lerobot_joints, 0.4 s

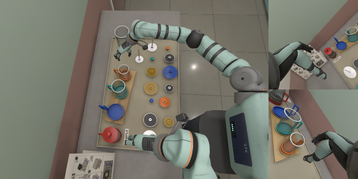R joints 52 65 -24 67 108 -78 -2, 607 -426 1051, 8 4 -100, 89 44 9, 54, tips 13 7 105, 17 73 105, 3 75 106. L joints 136 51 -88 94 129 -99 102, 466 33 1311, 0 0 -100, -100 0 0, 81, tips 13 10 103, 18 -89 104, 3 -90 105. Torso joints 289. Base. Camera 462 37 1854, 8 -31 -95, -100 -7 -7
{"right_j1.pos": 52.1, "right_j2.pos": 65.1, "right_j3.pos": -24.0, "right_j4.pos": 67.2, "right_j5.pos": 107.5, "right_j6.pos": -77.6, "right_j7.pos": -2.4, "right_grip.pos": 67, "right_thumb_x.pos": 12.9, "right_thumb_y.pos": 7.1, "right_thumb_z.pos": 105.0, "right_index_x.pos": 17.4, "right_index_y.pos": 72.6, "right_index_z.pos": 105.4, "right_middle_x.pos": 3.4, "right_middle_y.pos": 74.8, "right_middle_z.pos": 105.6, "left_j1.pos": 135.7, "left_j2.pos": 50.5, "left_j3.pos": -88.2, "left_j4.pos": 94.0, "left_j5.pos": 129.1, "left_j6.pos": -98.6, "left_j7.pos": 102.3, "left_grip.pos": 100, "left_thumb_x.pos": 12.7, "left_thumb_y.pos": 10.3, "left_thumb_z.pos": 103.3, "left_index_x.pos": 17.8, "left_index_y.pos": -89.0, "left_index_z.pos": 104.3, "left_middle_x.pos": 3.4, "left_middle_y.pos": -89.5, "left_middle_z.pos": 105.2, "t1.pos": 289.0, "forward.pos": 0.0, "left.pos": 0.0, "turn_left.pos": 0.0}

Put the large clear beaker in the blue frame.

{"right_j1.pos": 47.8, "right_j2.pos": 69.1, "right_j3.pos": -21.5, "right_j4.pos": 68.9, "right_j5.pos": 103.1, "right_j6.pos": -70.5, "right_j7.pos": 2.4, "right_grip.pos": 57, "right_thumb_x.pos": 12.9, "right_thumb_y.pos": 11.0, "right_thumb_z.pos": 104.7, "right_index_x.pos": 17.3, "right_index_y.pos": 67.0, "right_index_z.pos": 105.1, "right_middle_x.pos": 3.4, "right_middle_y.pos": 69.8, "right_middle_z.pos": 105.6, "left_j1.pos": 135.6, "left_j2.pos": 50.5, "left_j3.pos": -88.2, "left_j4.pos": 94.0, "left_j5.pos": 129.0, "left_j6.pos": -98.6, "left_j7.pos": 102.3, "left_grip.pos": 100, "left_thumb_x.pos": 12.7, "left_thumb_y.pos": 10.3, "left_thumb_z.pos": 103.3, "left_index_x.pos": 17.8, "left_index_y.pos": -89.0, "left_index_z.pos": 104.3, "left_middle_x.pos": 3.4, "left_middle_y.pos": -89.5, "left_middle_z.pos": 105.2, "t1.pos": 289.0, "forward.pos": 0.1, "left.pos": 0.2, "turn_left.pos": 0.0}
